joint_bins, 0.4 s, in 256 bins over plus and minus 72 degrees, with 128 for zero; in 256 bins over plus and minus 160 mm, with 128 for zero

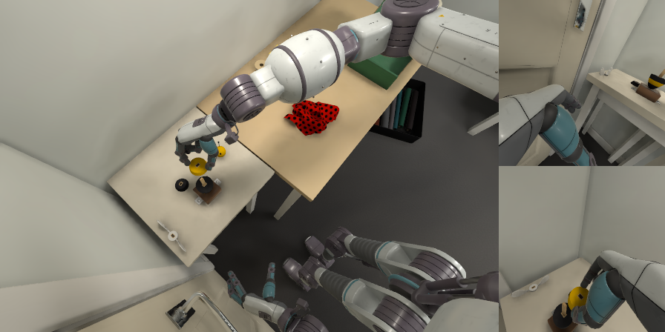R joints 80 23 -89 102 55 -47 57, 592 212 977, -22 31 -92, 81 58 0, 27, tips 21 24 153, 22 89 155, 9 56 79. L joints -45 1 10 123 -16 -12 93, 252 295 741, 66 -40 -64, -49 -87 4, 119, tips 21 14 152, 30 -130 154, 6 -130 154. Torso joints 556. Base. Camera 308 281 1611, 26 -26 -93, -67 -74 2

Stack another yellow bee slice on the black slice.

126 127 128 131 124 127 130 27 128 128 128 128 128 128 128 128 128 128 128 128 128 128 128 128 255 128 128 128 128 128 128 128 128 128 128 128 128 128
